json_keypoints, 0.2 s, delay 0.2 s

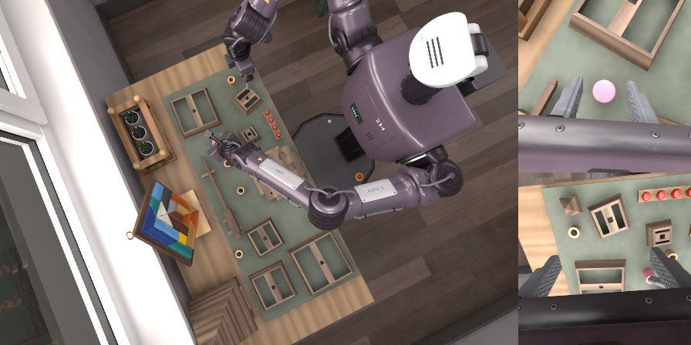R 376 -348 263, 0 0 -100, 0 100 0, 110. L 565 -214 98, 22 -53 -82, -92 -38 0, 52. Base. Camera 520 84 1191, -5 -11 -99, -90 44 0
{"right": {"points": [375.8, -348.7, 382.7, 375.6, -413.5, 262.6, 375.6, -283.5, 262.8]}, "left": {"points": [538.6, -150.5, 196.4, 532.1, -228.0, 98.2, 598.5, -200.4, 98.4]}, "base": [0.0, 0.0, 0.000]}

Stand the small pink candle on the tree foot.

{"right": {"points": [375.6, -348.6, 382.7, 375.5, -413.5, 262.6, 375.5, -283.5, 262.8]}, "left": {"points": [537.0, -152.4, 171.3, 530.5, -229.8, 73.0, 596.9, -202.3, 73.2]}, "base": [-0.2, -0.1, 0.000]}
